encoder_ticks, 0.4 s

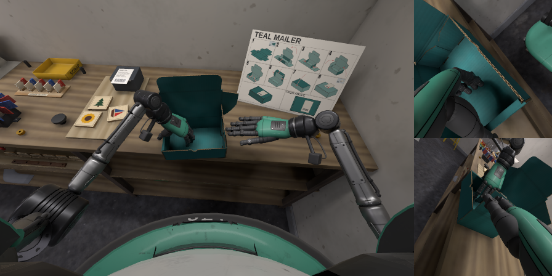R joints -4 29 0 111 75 -75 -67, 388 -172 948, 17 23 -96, 24 93 27, 29, tips 55 104 74, 27 143 97, 9 153 103, -17 142 102, -39 121 87. L joints 24 21 -31 92 46 -88 -65, 439 116 894, 12 28 -95, 7 96 29, 96, tips 16 14 122, 20 -98 126, 4 -100 126, -12 -96 122, -28 -97 106. Torso joints 389. Base. Head -1 55. Camera 79 -1 1437, 57 -1 -82, -2 -100 0
2004,2381,2045,3311,2902,1194,1286,29,55,104,74,27,143,97,9,153,103,-17,142,102,-39,121,87,2326,2292,1691,3098,2574,1048,1310,96,16,14,122,20,-98,126,4,-100,126,-12,-96,122,-28,-97,106,389,0,0,2048,2035,2671

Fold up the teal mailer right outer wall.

2013,2380,2025,3318,2859,1199,1338,31,55,104,74,27,143,96,4,158,96,-18,144,98,-40,123,85,2324,2289,1682,3092,2564,1056,1311,86,15,5,125,21,-100,126,4,-100,125,-12,-96,122,-28,-97,105,389,0,0,2048,2035,2670
